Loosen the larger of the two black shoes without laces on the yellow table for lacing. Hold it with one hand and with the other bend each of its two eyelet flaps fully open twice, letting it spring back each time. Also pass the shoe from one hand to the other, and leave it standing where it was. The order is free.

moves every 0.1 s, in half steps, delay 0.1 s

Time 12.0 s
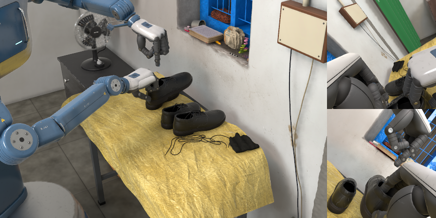C531 R479726661537584538558446561014t520545676i532584677m508577676r485561579l469559572e376694528 L487697677521597487418524552000t530437614i525432677m509438605r486443594l468445585e377651785

R497494498504500498500
hold
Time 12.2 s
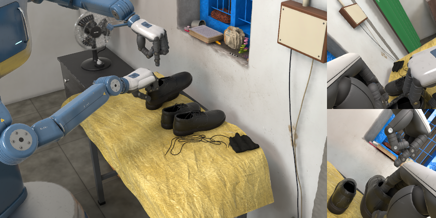C531 R479726661537584539558446561014t520545676i532584677m508577676r485561579l469559572e376695527 L487697677521597488418524552000t530437614i525432677m509438605r486443594l468445585e377650785

L500504497498500499500
R497496500502500497500 L500518497497500498500
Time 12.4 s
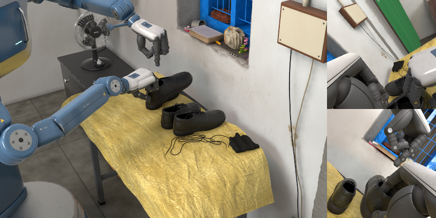C531 R479726661537584539558446561014t520545676i532584677m508577676r485561579l469559572e376695527 L487698677521597487418524552000t530437614i525432677m509438605r486443594l468445585e377651785

L502534497496500495500
Rt508542483m500488495 L505546496496500492500e486528489
